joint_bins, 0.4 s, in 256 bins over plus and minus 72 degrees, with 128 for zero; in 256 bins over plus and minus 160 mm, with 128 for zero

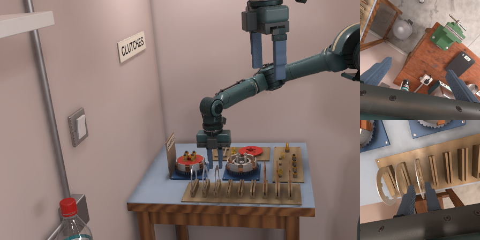R joints 63 46 -72 80 72 -85 -36, 519 -302 105, -1 -1 -100, -92 39 0, 21. L joints 139 22 -127 58 -45 103 -154, 516 213 537, 0 0 -100, 0 100 0, 110. Torso joints 500. Base. Camera 823 1022 724, -14 -94 -31, -98 18 -9

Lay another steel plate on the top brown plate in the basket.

127 128 128 128 128 129 128 0 128 128 128 128 128 128 128 255 128 128 128 128
